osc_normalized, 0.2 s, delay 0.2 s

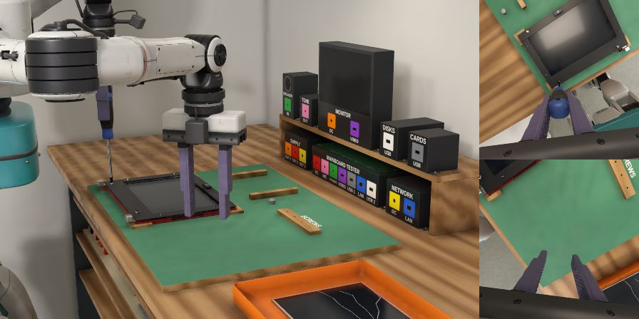R 394 -332 98, 0 0 -100, 82 -57 0, 50. L 287 116 188, 1 0 -100, -30 -95 0, 31. Base. Camera 112 -1463 489, 28 93 -25, 96 -29 -2

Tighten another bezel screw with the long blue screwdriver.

[0.000, 0.000, 0.000, 0.000, 0.000, 0.000, 0.22, 0.006, 0.002, 0.000, -0.006, -0.001, -0.694, 0.99, 0.000, 0.000, 0.000]
